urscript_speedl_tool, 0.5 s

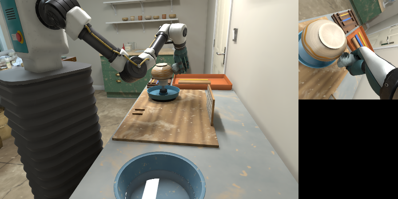R 167 240 1032, 22 95 -19, -2 20 98, 0, tips 15 47 121, 22 59 125, 4 56 125, -13 51 122, -28 54 109. Base. Camera 412, -2 36 93, 100 5 0

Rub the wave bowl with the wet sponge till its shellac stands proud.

speedl(in_tool([0.006, -0.006, 0.001, 0.00, 0.01, 0.05]), a=5)
rq_move(255)
set_thumb([0.000, 0.000, 0.000])
set_index([0.000, 0.000, 0.000])
set_middle([0.000, 0.000, 0.000])
set_ring([0.000, 0.000, 0.000])
set_little([0.000, 0.000, 0.000])
set_base([0.000, 0.000, 0.000])
